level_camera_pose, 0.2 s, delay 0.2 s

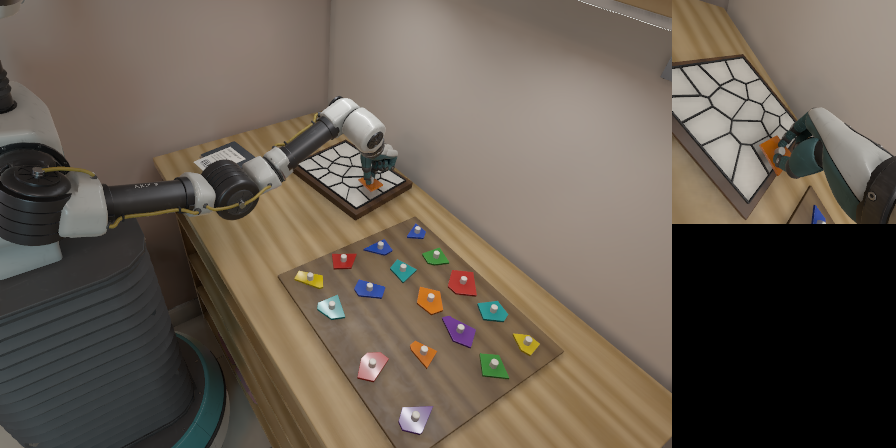R 121 696 935, 0 100 -1, 49 1 87, 2, tips 15 34 124, 16 59 126, 6 44 68, -9 41 60, -21 40 55. Base. Camera 772, 3 68 73, 100 -4 0
R530674484500600499549501587002t500500500i500500500m500500500r500500500l500500500 B500500500

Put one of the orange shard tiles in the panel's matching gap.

R530676486500600499544500590000t501505499i501495499r500500501
